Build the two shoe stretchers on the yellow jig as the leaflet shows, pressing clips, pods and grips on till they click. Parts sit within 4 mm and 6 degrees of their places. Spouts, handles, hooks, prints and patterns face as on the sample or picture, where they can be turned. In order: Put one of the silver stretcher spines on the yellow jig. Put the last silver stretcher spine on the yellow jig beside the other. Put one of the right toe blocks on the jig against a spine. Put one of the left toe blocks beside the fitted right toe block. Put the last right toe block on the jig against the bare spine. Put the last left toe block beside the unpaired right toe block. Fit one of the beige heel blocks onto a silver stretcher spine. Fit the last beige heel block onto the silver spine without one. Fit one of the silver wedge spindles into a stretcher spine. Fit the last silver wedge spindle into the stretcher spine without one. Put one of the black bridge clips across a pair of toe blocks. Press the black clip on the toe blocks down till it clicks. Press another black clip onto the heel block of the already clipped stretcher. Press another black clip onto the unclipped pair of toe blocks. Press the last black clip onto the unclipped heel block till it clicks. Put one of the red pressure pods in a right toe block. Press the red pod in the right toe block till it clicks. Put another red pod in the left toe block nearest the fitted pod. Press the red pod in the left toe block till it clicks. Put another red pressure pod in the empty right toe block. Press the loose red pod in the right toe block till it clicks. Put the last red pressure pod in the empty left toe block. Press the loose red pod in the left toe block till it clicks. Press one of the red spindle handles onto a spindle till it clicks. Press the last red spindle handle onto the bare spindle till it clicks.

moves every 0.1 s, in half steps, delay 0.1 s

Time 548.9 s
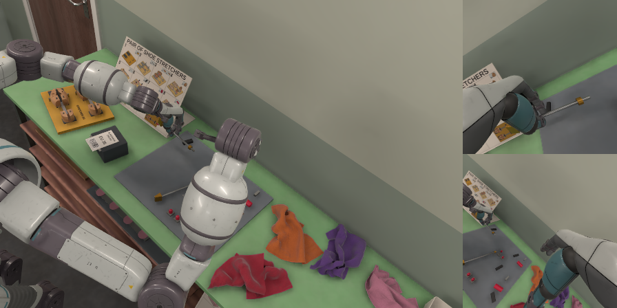C548 R528711429499600500546500589119t521486652i530630654m506630655e486747350 L473791538505600497438501421002t521453653i533432655m508429653e342724545

Lt505483494i497514494m500507496 B507525500
B506521500
B504518500
B503514500
B503511500
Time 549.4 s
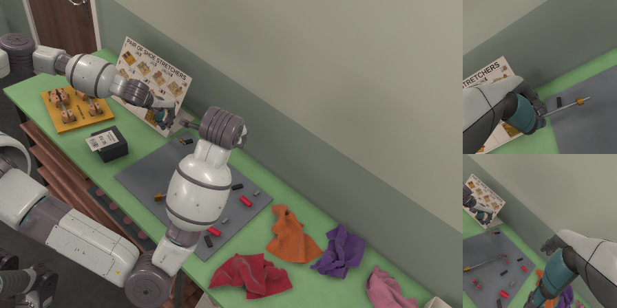C548 R520711437499600500546500589119t521486652i530630654m506630655e477747358 L465791546505600497438501421002t521453653i533432655m509429652e333724553

B502507500
hold
hold
hold
hold
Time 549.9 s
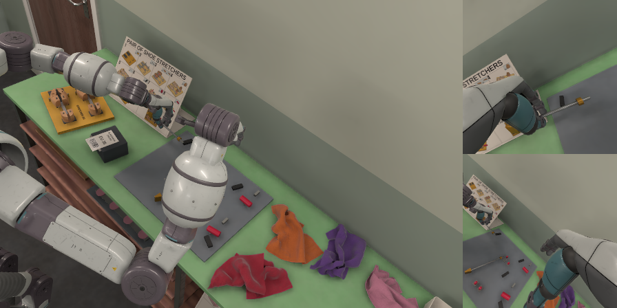C548 R518711439499600500546500589119t521486652i530630654m506630655e474747360 L462791548505600497438501421002t521453653i532432655m509429652e330724555

hold
hold
L497486502
L491476505
L474472515498502497500
